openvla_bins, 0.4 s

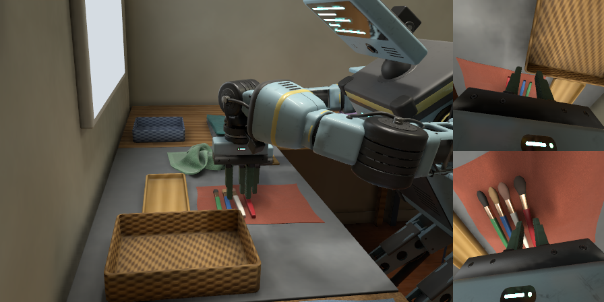R 57 98 1085, -2 95 32, 99 -1 11, 21. L 27 90 898, -1 95 31, -99 2 -11, 29. Base. Camera 472, 2 -95 -31

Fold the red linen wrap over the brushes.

87 113 155 128 128 128 60 100 142 157 128 131 128 60 128 128 128
